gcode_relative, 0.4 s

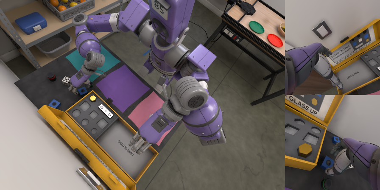R 472 -196 852, 0 0 -100, 97 -24 0, 53, tips 15 13 125, 24 81 126, 6 81 126, -10 40 66. L 493 212 1151, 0 0 -100, -100 0 0, 96, tips 15 12 123, 21 -106 124, 4 -106 125, -13 -107 122. Base. Camera 641 188 1663, -44 -13 -89, -64 73 21

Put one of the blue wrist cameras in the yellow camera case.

T1 G91 G1 X0.0 Y0.1 Z-6.4 A0.0 B0.0 C0.0 S53.5
